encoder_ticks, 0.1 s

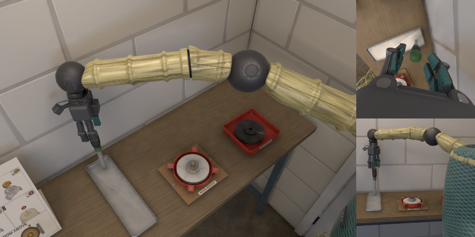R joints 110 -4 46 34 139 85 1, 999 45 246, -1 0 -100, 45 -89 -1, 56. Torso joints 699. Base. Camera 463 503 1042, 28 -59 -76, -91 -42 0
3297,2002,2574,2440,3624,3012,2057,56,699,0,0,2048

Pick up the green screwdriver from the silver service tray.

3284,2007,2574,2459,3615,2987,2054,56,699,0,0,2048
